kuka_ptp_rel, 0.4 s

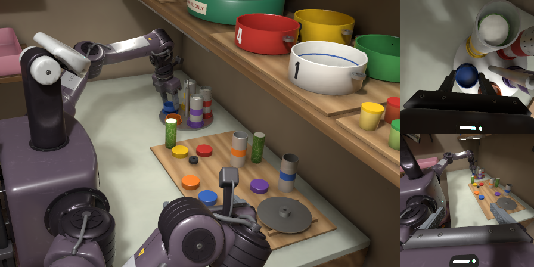R joints 88 119 -41 116 -77 87 -122, 254 -320 327, 21 91 -36, 98 -22 0, 110. L joints 120 54 -133 47 -72 22 -76, 580 596 44, 24 9 -97, 35 -94 0, 54. Torso joints 528. Base. Camera -41 -868 827, 40 77 -50, 90 -43 5

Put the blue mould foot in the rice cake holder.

L: PTP_REL {A1 -1.12, A2 0.56, A3 0.39, A4 0.61, A5 1.18, A6 -0.48, A7 0.57}
L: GRIP(43.9)
